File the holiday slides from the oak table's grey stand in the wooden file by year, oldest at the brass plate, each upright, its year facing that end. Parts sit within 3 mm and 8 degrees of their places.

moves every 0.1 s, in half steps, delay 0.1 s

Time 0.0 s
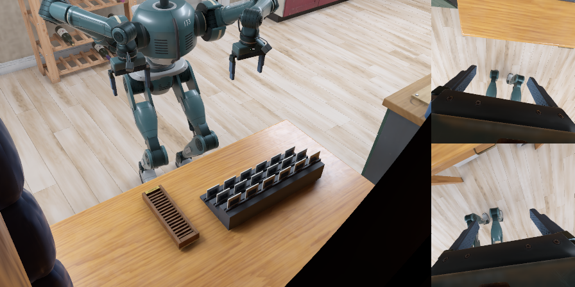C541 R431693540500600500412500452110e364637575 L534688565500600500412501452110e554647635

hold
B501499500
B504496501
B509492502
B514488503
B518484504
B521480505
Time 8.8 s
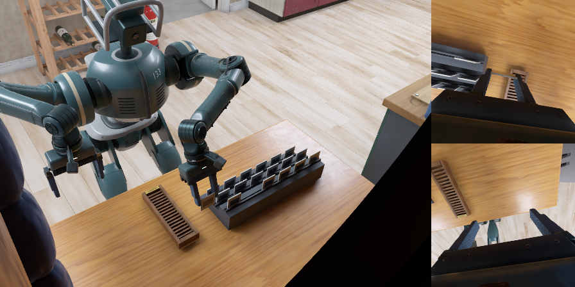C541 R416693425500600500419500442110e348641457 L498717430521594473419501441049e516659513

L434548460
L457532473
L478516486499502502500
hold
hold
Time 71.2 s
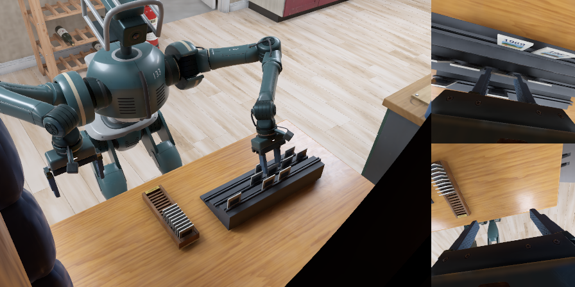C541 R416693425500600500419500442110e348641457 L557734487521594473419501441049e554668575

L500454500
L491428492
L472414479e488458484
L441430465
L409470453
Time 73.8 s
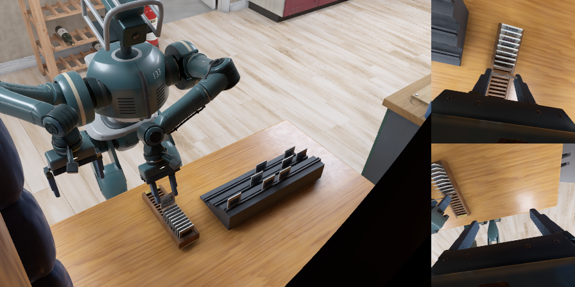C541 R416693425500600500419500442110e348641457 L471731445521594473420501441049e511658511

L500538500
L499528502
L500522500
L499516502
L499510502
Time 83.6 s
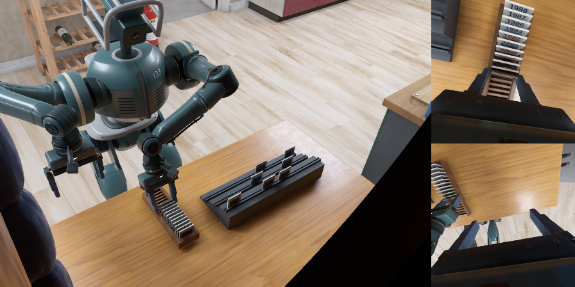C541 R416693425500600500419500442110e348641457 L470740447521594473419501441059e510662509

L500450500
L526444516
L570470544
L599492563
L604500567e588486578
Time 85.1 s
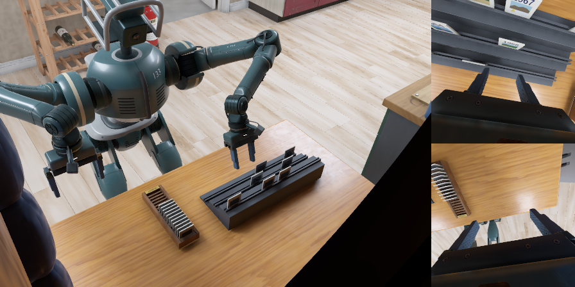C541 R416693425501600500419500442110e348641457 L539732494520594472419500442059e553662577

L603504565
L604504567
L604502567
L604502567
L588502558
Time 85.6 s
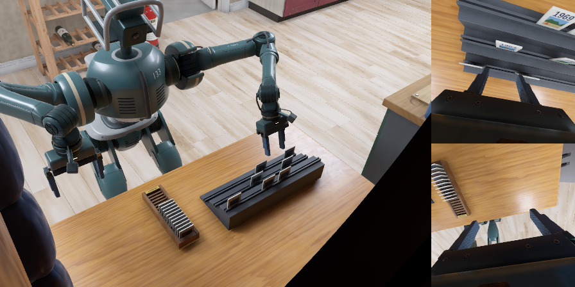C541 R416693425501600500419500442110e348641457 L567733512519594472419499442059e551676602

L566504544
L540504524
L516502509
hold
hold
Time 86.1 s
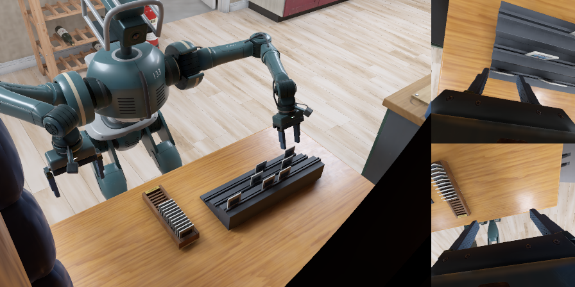C541 R416693425500600500419500442110e348641457 L577734519519594472419500441059e549679607

hold
hold
L500518500
L498538499501500498500
L500540500
L500530500
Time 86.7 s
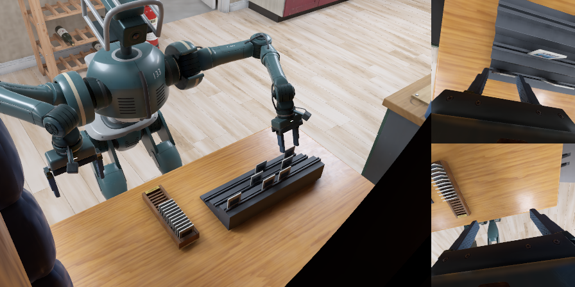C541 R416693425500600500419500442110e348641457 L577740519520594473419501441059e550680606

L500516500
hold
hold
hold
L500500500500500500486
hold
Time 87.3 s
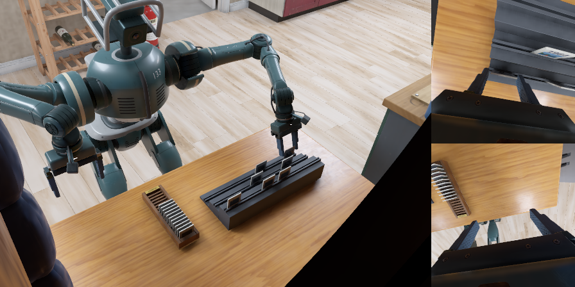C541 R416693425500600500419500442110e348641457 L577742519520594473419501441058e550680606

hold
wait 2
L500500500500500500495
L500484500
L500458500
L477444483
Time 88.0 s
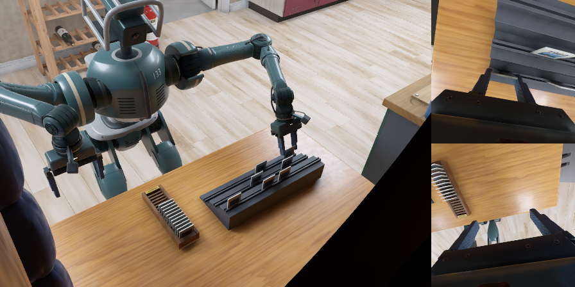C541 R416693425500600500419500442110e348641457 L577739519520594473419501441049e550680607

L435448454
L406458435
L398468433e515456432
L398480438499500502500
L397490437
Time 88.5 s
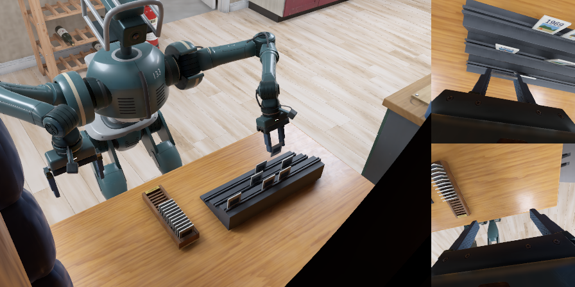C541 R416693425500600500419500442110e348641457 L556727505521594473419501441049e553670592

L395498436
L396498434e495458397
L396496434e486458393
L397496437e478466392
L395498436e468472388
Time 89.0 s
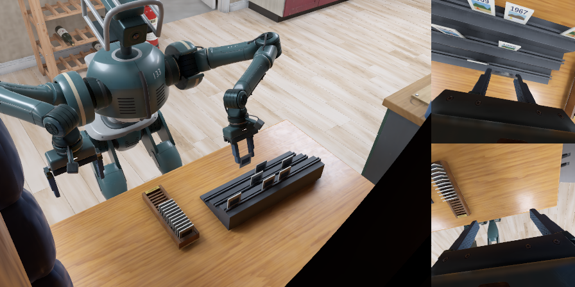C541 R416693425500600500419500442110e348641457 L527726487521594473419501441049e551660562

L397496437e459476390
L395496436e449482392
L393498435e439486395
L396496434e432490400
L396496434e427496409
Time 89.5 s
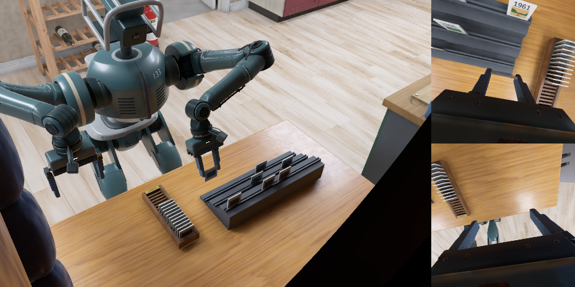C541 R416693425500600500419500442110e348641457 L498725468522594473419502441049e535654532

L398498438e421500417
L397498437
L411502444
L433508459
L462508477
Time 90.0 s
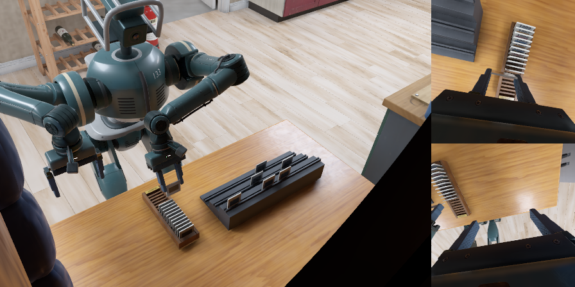C541 R416693425500600500419500442110e348641457 L472725452522594473419502441049e514657513

L487502490
L499500497
hold
hold
hold
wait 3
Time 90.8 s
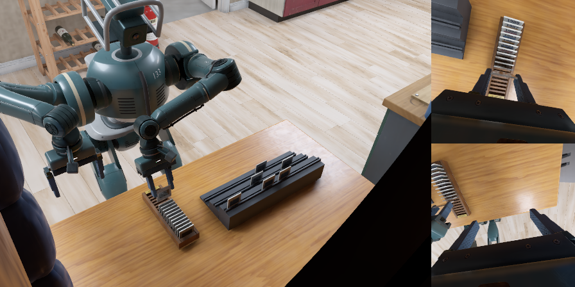C541 R416693425500600500419500442110e348641457 L468726450521594472419501441049e512657512

L500528500
L500552500
L498552499500502500500
L498538499
L499530502
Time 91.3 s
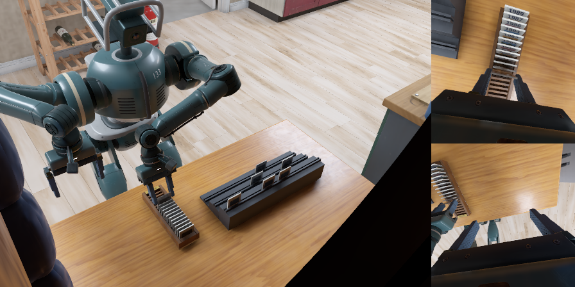C541 R416693425500600500419500442110e348641457 L468736450521594472419501441049e512662510

L499522502
L500516500
L500510500
hold
hold
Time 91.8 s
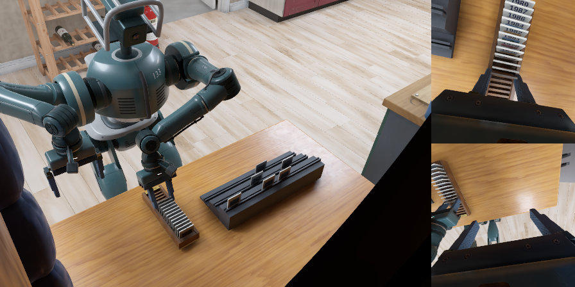C541 R416693425500600500419500442110e348641457 L468739450522594472419501442049e512664509

L500502500502500501510
hold
L500502500500500500500
hold
L500494500
L500464500
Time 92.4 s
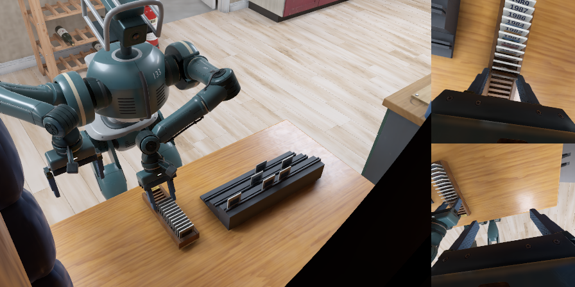C541 R416693425500600500419500442110e348641457 L468740450522594473419502442059e512664509

L508438501
L549444513
L594462524
L616474529e581480569
L618482530
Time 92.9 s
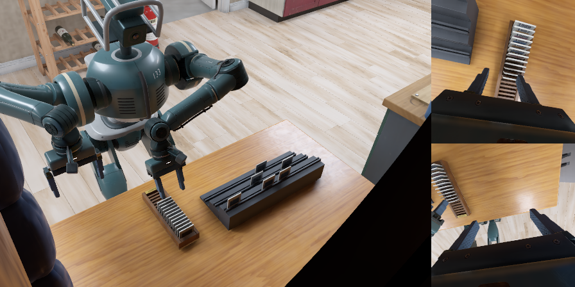C541 R416693425500600500419500442110e348641457 L482727454521594472419501442059e525657521

L616486529
L618484530
L620484531
L618484530
L618484530500498500500e541506575
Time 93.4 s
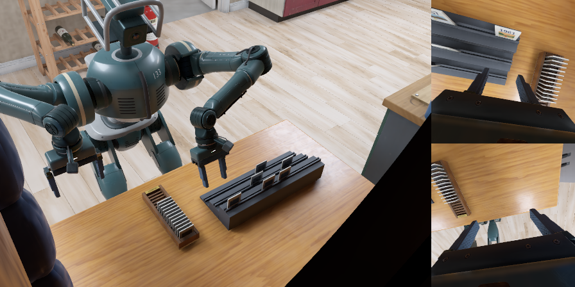C541 R416693425501600500419500442110e348641457 L515723462521594473419501442059e543658542

L620484531e535506574
L615484531e529512568
L618484530e525514563
L618484530e519514556
L615486531e515516546
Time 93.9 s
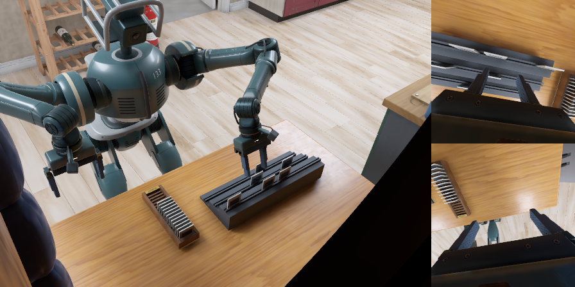C541 R416693425501600500419500442110e348641457 L547718471520594473419500441059e551662561

L590496524e510514533
L559506515
L530506507
L510502502
hold
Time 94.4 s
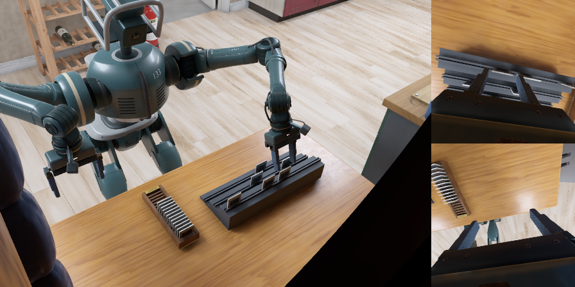C541 R416693425500600500419500442110e348641457 L565718476520594473419500441059e553664566

hold
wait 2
L498500499
L496500498
hold
hold
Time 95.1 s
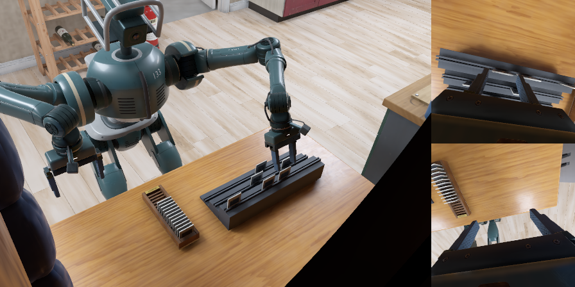C541 R416693425500600500419500442110e348641457 L565718476520594473419500441059e552664565

hold
L500520500
L500538500
L502540501
L499530502
L499516502
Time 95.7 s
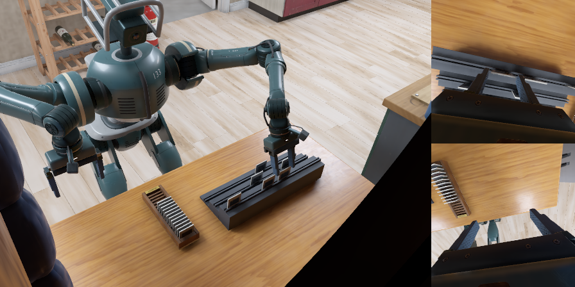C541 R416693425500600500419500442110e348641457 L565725476520594473419501441059e553667565

L500506500
hold
hold
L500500500500500500486
hold
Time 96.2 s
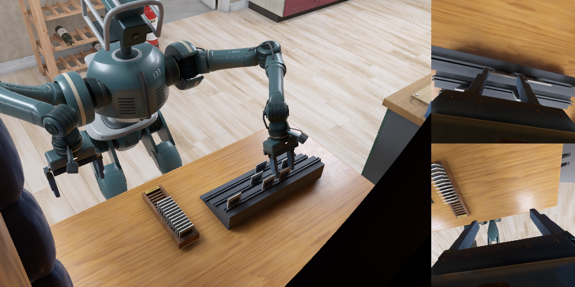C541 R416693425500600500419500442110e348641457 L565727476520594473419501441056e553667565

hold
hold
L500494500
L500472500500500500495
L499444497
